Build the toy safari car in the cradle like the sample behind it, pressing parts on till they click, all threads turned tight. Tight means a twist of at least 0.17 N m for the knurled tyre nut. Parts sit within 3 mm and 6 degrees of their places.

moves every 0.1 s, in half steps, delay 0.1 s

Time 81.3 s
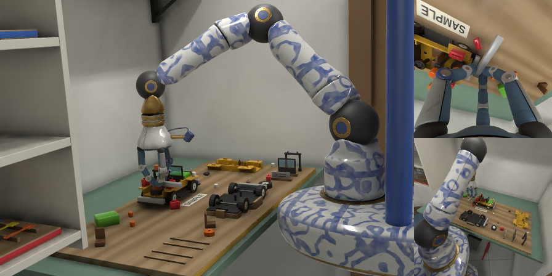C511 R464590581498600500448499414006t500480646i506503646m495503646e538492588

R597500456499494499500
R597500456500494497500
R593506458500494497500
R575526466499494499500
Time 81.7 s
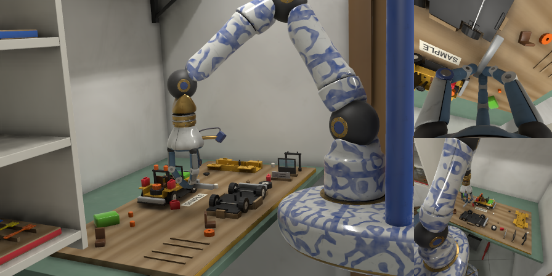C511 R484590573498600501452500412006t500480646i506503646m495503646e552481581

R551546477
R526546489
R510534495
R503518500
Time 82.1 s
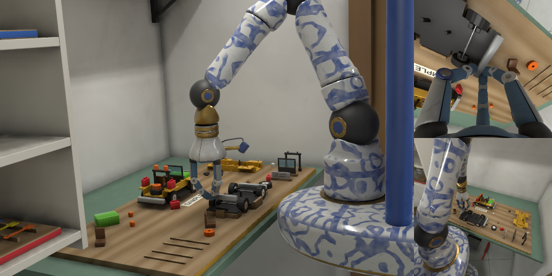C511 R496598567499600500455499411006t500480646i506503646m495503646e555479578

hold
hold
hold
hold
R499506499
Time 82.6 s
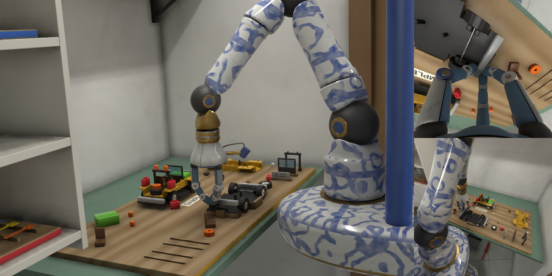C511 R496600567499600500455499411006t500480646i506503646m495503646e554480579

R497514497500502500500
R497518497
R499516499
R500508500501500501500
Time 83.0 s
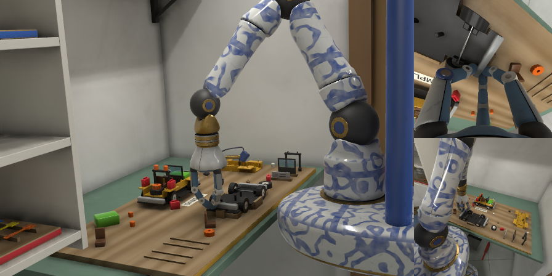C511 R496603567499600500454499411006t500480646i506503646m495503646e552481579

hold
R500500500
hold
hold
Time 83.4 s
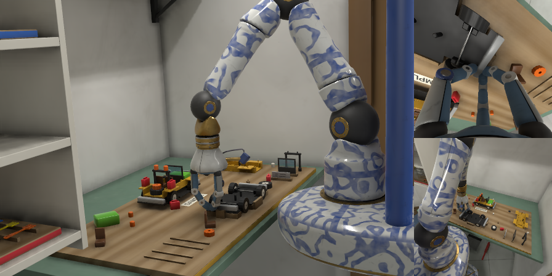C511 R496604567499600500454500411006t500480646i506503646m495503646e551481579

Rt500507497i489494494m510494494
Rt500502499i496498498m503498498
Rt500499500i501500500m499500500
Rt500499500i501501500m499501500
Rt500499500i502501500m499501500
Rt500498500m498501500
Rt500494500i506503500m494503500
Rt500489500i515509500m483509500
Rt500492500i516509500m485508500
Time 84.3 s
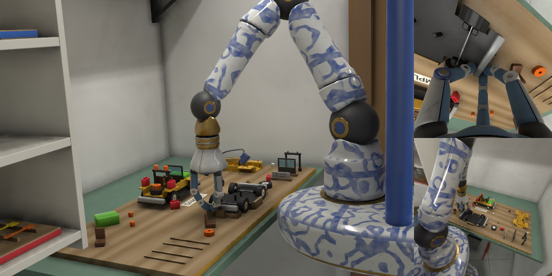C511 R496604567498600500454500411014t500476646i509505647m491505646e551481579

Rt500497500i517510500m489506500
Rt500501500i516508501
Ri515508502
Rt500503500i503501501
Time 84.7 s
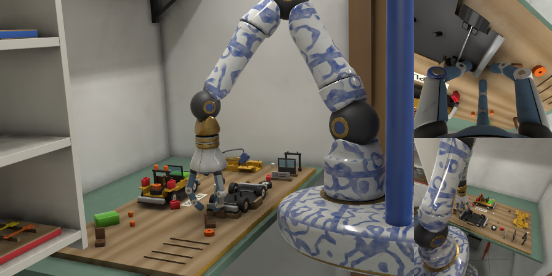C511 R496603567498600500454500411040t500469646i523514645m477513646e551481579

Rt500504500i496498501
hold
hold
Ri498499500
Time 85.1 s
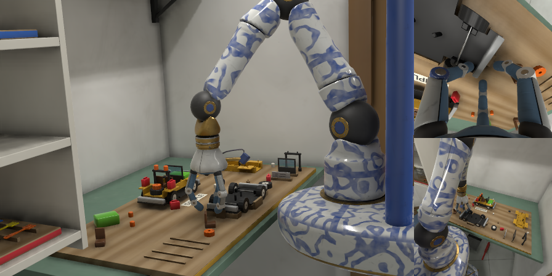C511 R496604567498600500454500411040t500473646i525514647m477513646e551481579

hold
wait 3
R500492500
R500486500
R500482500
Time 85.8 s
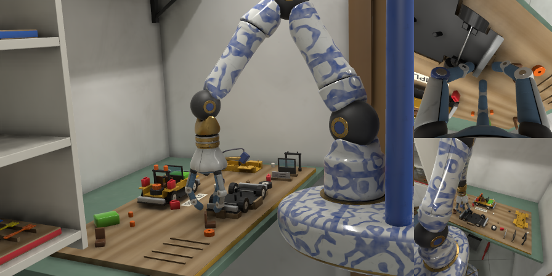C511 R496603567498600500454500411038t500473646i524514646m477513646e551481579

R500484500
R500490500
hold
hold
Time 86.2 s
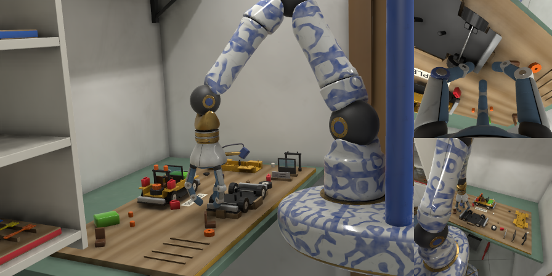C511 R496600567498600500454500411038t500473646i524514646m477513646e553480578

Rt500508500i491495500m509495500
Rt500519500i486492501m514492501
Ri486492500m514492500
Ri489494499m511494499
Rt500504500m506497499
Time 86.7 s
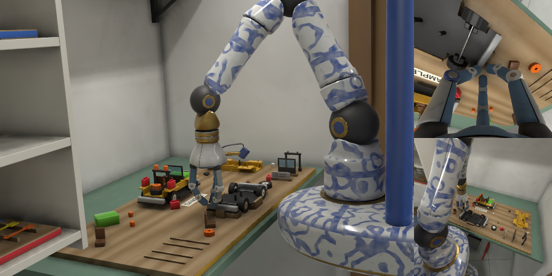C511 R496600567498600500454500411008t500490647i511507647m489506647e553480578

hold
hold
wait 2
R513500498499500499500
R524500495e514494502
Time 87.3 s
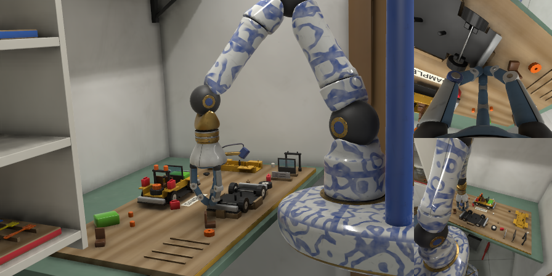C511 R496600567499600500454500411002t500492647i508505647m492504647e553480578

R531500493499500499500
R531502493
R521510495
R510520498
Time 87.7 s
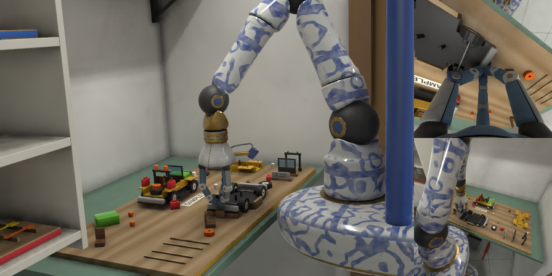C511 R502600566499600499454499411001t500492647i508505647m492504647e556478577

R503528500m502499499
R503532500i499498501m502499500
R503534500t500498501
Rt500498502i499497502m503498501
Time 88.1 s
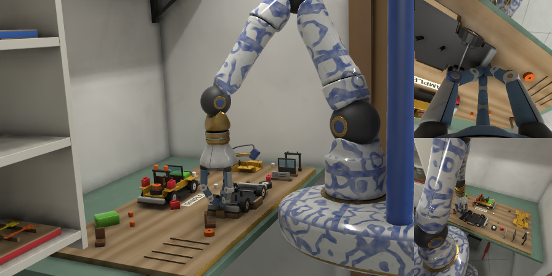C511 R502601565499600500454499411001t500492646i507505646m492504646e556478577

Rt500498503m504498501
hold
R503534503
R503528503
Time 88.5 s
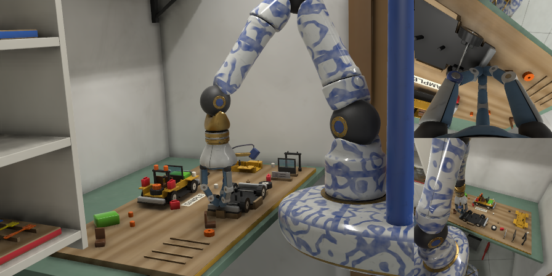C511 R502601565499600500454500411000t500492647i507503647m493503647e556478577

R503520503
R504504501
R504490501t500500499i500501499m500501499
R503482500499500499500t500501497m500502497
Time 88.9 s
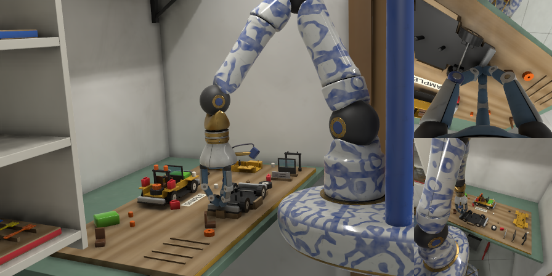C511 R502600565499600500454499411001t500491648i507503648m493503648e557478576

R500480500t500502498m500501498
R499488501
hold
Rm501499500
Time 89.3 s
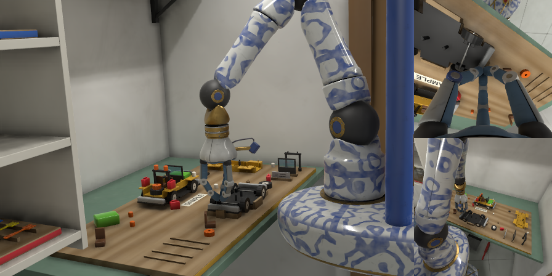C511 R503597566500600499454499411002t500492647i507505647m492505646e559477575

R500500500
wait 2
Rt500477500i504502500m496502500
Rt500474501
Rt500461505i504502500
Rt500459501
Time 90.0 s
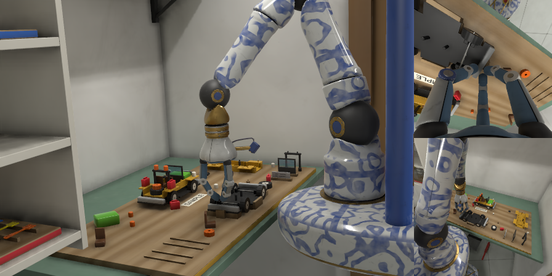C511 R503597565500600499454499411016t500475647i509506647m490506646e559476575

Rt500468500
Rt500474497
Rt500484498
Rt500487498
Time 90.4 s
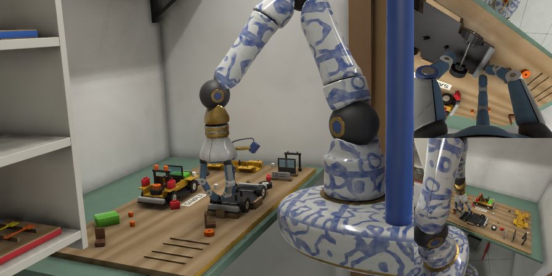C511 R503597565500600499454499411046t500434649i511507647m488507647e559476575

Rt500488498
Rt500492498
hold
hold
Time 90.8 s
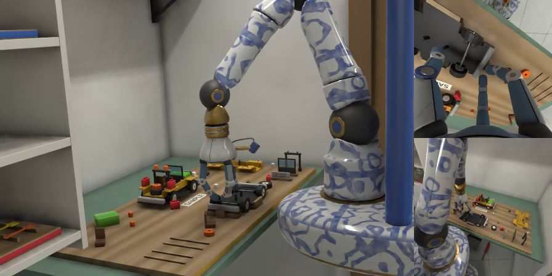C511 R503597565500600499454499411057t500417647i512507647m488507647e559476575

R500488500
R500476506500504500500
R504476528500520500500
R509486552500538500500
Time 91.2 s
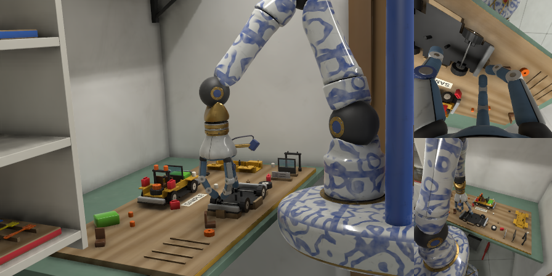C511 R503595566500600499453499412058t500416646i512507647m488507647e561476574

R512496573500554500500
R512500587500564500500
R514502594501568499500
R514504594501568499500
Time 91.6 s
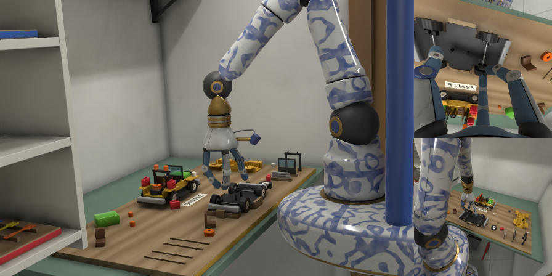C511 R504593580499600499425499434058t500416646i512507647m488507647e564475575

R514502594501568499500
R514502594501568499500
R514502594501568499500
R514504594501568499500
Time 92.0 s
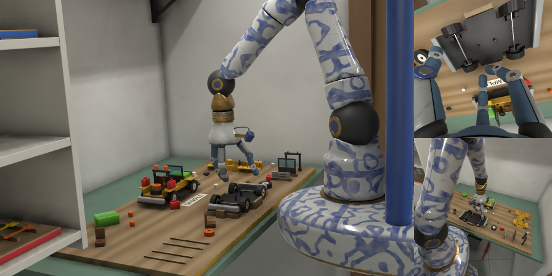C511 R507593600500600499402500478058t500416646i512507647m488507647e565477580

R514504594503568500500
R514504594503568500500
R514502591503566500500e497520538
R514502591501566499500
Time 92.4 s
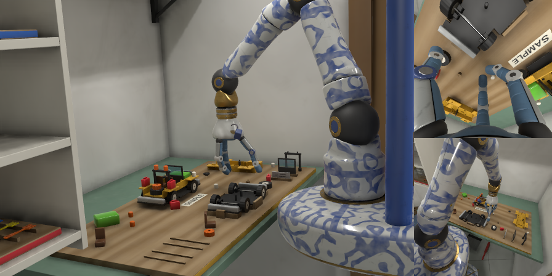C511 R510594620500600499404500528058t500416646i512507647m488507647e563480587

R514502594501568499500
R514504594503568500500
R514504594503568500500
R514502594501568501500
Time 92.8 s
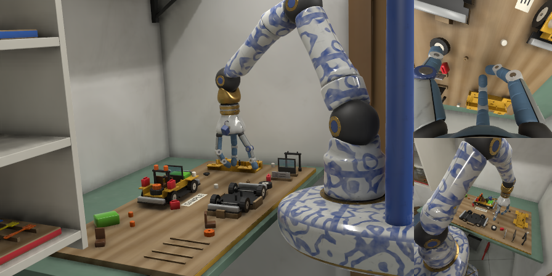C511 R513595640500600499429501570058t500416646i512507647m488507647e562485596

R512502593500568500500
R514502594501568499500
R514504594503566500500
R512504593503566500500
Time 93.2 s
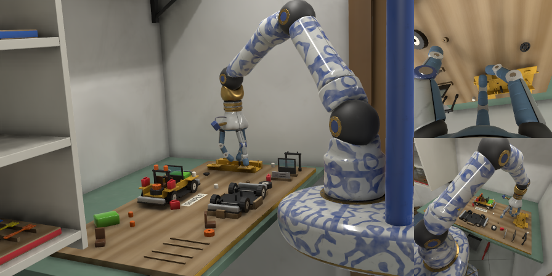C511 R516595660500600498472501596058t500416646i512507647m488507647e559493604

R512502593503568500500
R512502593501566499500
R512502584501560499500
R510504572503552500500
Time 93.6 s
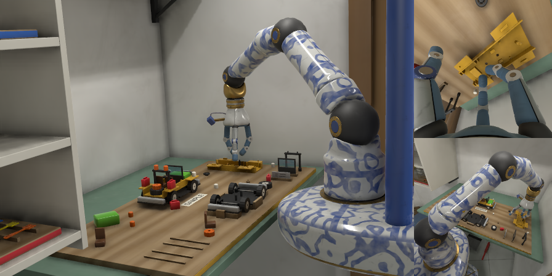C511 R518596680500600499521501598058t500416646i512507647m488507647e555505614

R506512546503534500500
R502518524503518500500
R500514508
hold
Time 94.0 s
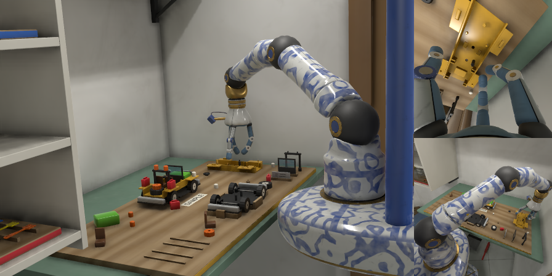C511 R520598691500600499546501589058t500416646i512507647m488507647e553515620

hold
R500498500
hold
hold
hold
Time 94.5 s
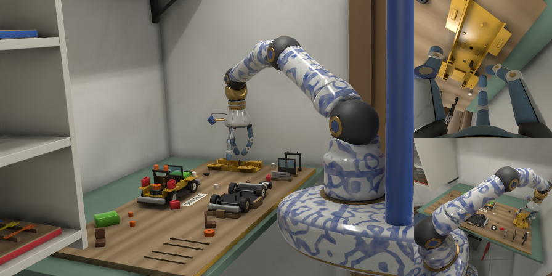C511 R520599691500600500547500588058t500416646i512507647m488507647e553515620

R499508499
R499518499500500503500
R499528499
R500532497
R499530499
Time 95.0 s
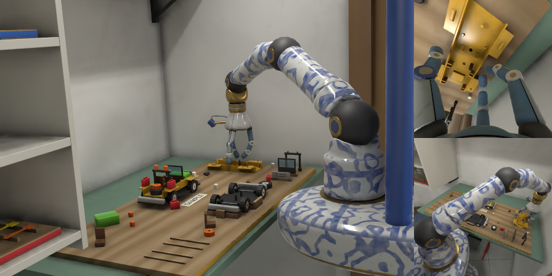C511 R519602691498600500547501588058t500416646i512507647m488507647e553516620

R500522500
R500510500
hold
R500500500
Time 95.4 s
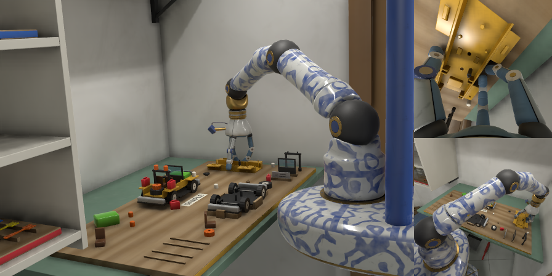C511 R519607691498600500547501588058t500416646i512507647m488507647e552517621

R500500500
Rt500507501i497498500m503499500
Rt500516501i495497500m505498500
Rt500516500
Rt500507500i495497500m505497500
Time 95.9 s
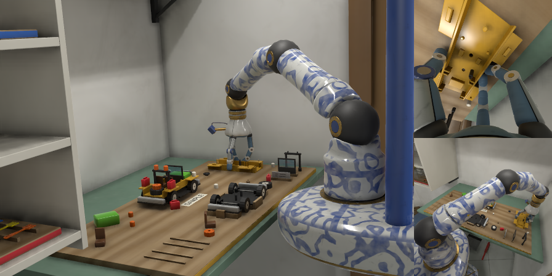C511 R519607691498600500547501588048t500425647i509506647m491506647e552517621

Rt500509500i497497498m502497498
Rt500521501i485489489m514489490
Rt500534500i475483479m524484480
Rt500540498i469479471m531479471
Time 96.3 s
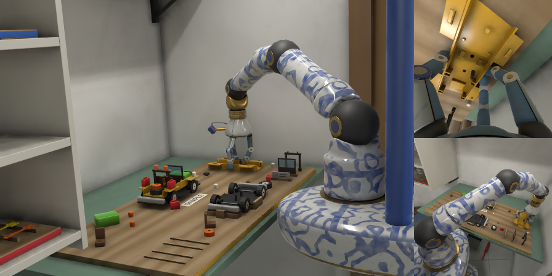C511 R519607691498600500547501588044t500430646i506507647m493507647e552517621

R500496500i471478472
R500486500i472477472
R500474497500498500500m529477472
R498458482500492500500
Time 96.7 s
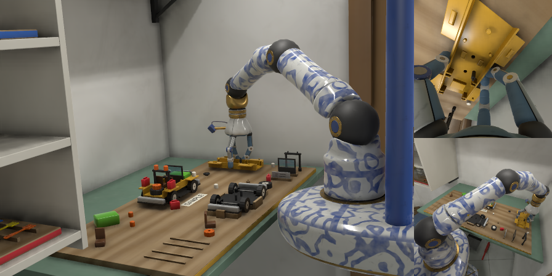C511 R519605691498600500547501588042t500432645i505508646m494508646e552517621

R497450462500484500500e514446472
R493462439500472500500
R491482427500466500500
R490492420500462500500
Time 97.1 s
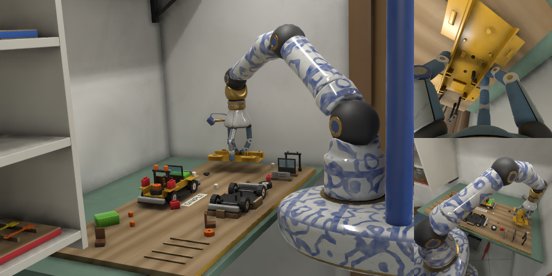C511 R518598681498600501533500594042t500432645i505508646m494508646e554507615

R489492417499462499500
R489490417499462499500
R489492417499462499500
R489492417497462500500
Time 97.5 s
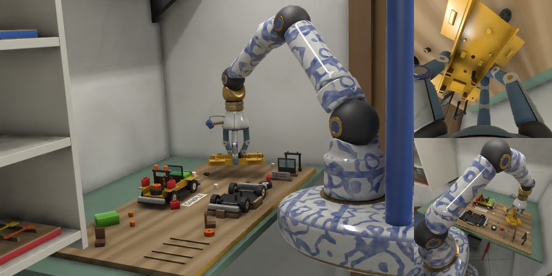C511 R516596664499600501506499600042t500432645i505508646m494508646e556495606

R489492417497460500500
R489492417499462499500
R489492417499462499500
R488492418499462499500
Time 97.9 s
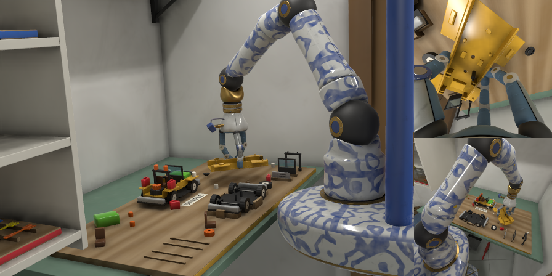C511 R514595646499600501477499597042t500432645i505508646m494508646e559487596

R490492420499462499500
R488492418497462500500i473476472m528477472
R489492417497462500500
R491492418499462499500
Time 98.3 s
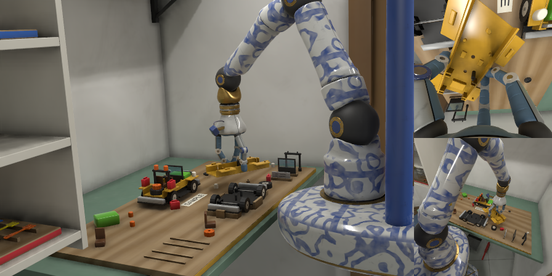C511 R512593629499600500451499587042t500432645i505508646m494508646e560481587

R488492418499462499500e514482467
R488492418499462499500
R490492420497462500500
R489492417497462500500
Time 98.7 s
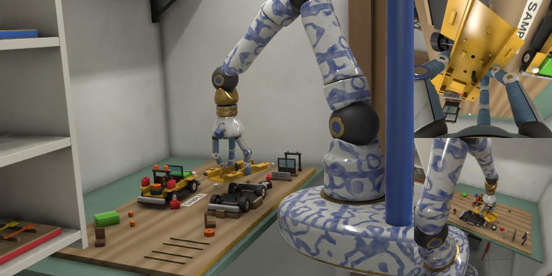C511 R510592612500600500428500570042t500432645i505508646m494508646e563477580

R490494420499462499500
R491502427499466499500
R492510438497472500500
R496520463499482501500
